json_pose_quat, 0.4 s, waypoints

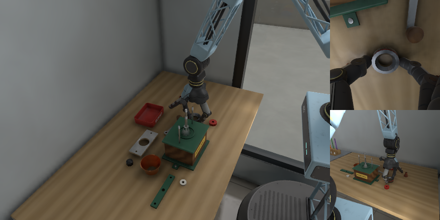R 591 -64 26, 0 0 -100, 93 -38 0, 55, tips 0 -39 176, 30 124 157, 0 39 178, -30 125 157. Camera 366 763 767, 32 -70 -63, -93 -37 -6
{"arm": {"position": [0.591, -0.064, 0.026], "rotation": [0.001, 0.830, 0.558, 0.001], "gripper": 0.055, "thumb": [0.000, -0.039, 0.176], "index": [0.030, 0.124, 0.157], "middle": [0.000, 0.039, 0.178], "ring": [-0.030, 0.125, 0.157]}}

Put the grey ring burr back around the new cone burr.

{"arm": {"position": [0.592, -0.064, 0.045], "gripper": 0.038, "thumb": [0.000, -0.028, 0.173], "index": [0.030, 0.113, 0.166], "middle": [0.000, 0.020, 0.174], "ring": [-0.030, 0.113, 0.166]}}
